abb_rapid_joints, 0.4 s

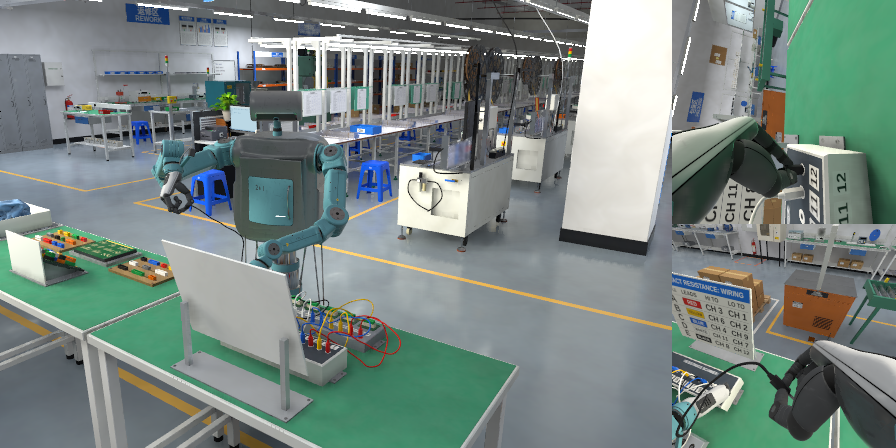R joints 81 21 -51 80 60 -87 78, 597 -62 376, -10 58 -81, 91 -27 -31, 0, tips 18 36 105, 19 56 107, 6 45 63. L joints 53 21 -60 63 24 -34 -13, 667 163 88, 49 32 -81, -63 77 -8, 0, tips 13 -37 123, 16 -56 126, 6 -45 63. Torso joints 380. Base. Camera 2000 950 832, -90 -32 -28, -34 94 1
T_ROB_R: MoveAbsJ [81.0,20.8,-51.4,79.6,60.3,-86.9,78.2], vmax, fine, tool0;
T_ROB_R: g_MoveTo 0.0;
T_ROB_R: Set_thumb [18.1,35.9,105.1];
T_ROB_R: Set_index [18.7,56.1,106.8];
T_ROB_R: Set_middle [6.3,45.4,62.7];
T_ROB_L: MoveAbsJ [53.2,21.0,-59.6,63.0,24.2,-34.4,-12.6], vmax, fine, tool0;
T_ROB_L: g_MoveTo 0.0;
T_ROB_L: Set_thumb [13.2,-36.7,123.4];
T_ROB_L: Set_index [16.2,-56.4,125.9];
T_ROB_L: Set_middle [6.2,-44.8,63.0];
Set_torso [379.6];
Set_base [0.0,0.0,0.0];

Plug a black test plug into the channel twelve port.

T_ROB_R: Set_thumb [21.1,51.8,96.3];
T_ROB_R: Set_index [22.6,40.3,95.9];
T_ROB_R: Set_middle [6.3,45.5,62.8];
T_ROB_L: g_MoveTo 6.7;
T_ROB_L: Set_thumb [13.9,-29.8,123.8];
T_ROB_L: Set_index [15.5,-63.7,125.8];
T_ROB_L: Set_middle [6.2,-44.7,63.6];
Set_base [0.1,0.1,0.0];
